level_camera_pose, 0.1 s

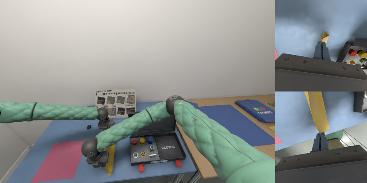R -210 731 276, 12 99 0, 99 -12 4, 2. L -222 731 505, 11 99 0, 99 -11 4, 2. Base. Camera 837, 0 55 83, 100 0 0
R447683319512599500599488504002 L444683376511599500599489504002 B500500500

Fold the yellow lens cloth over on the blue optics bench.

R444685319518598501598482504003 L441686376517599501599483504002
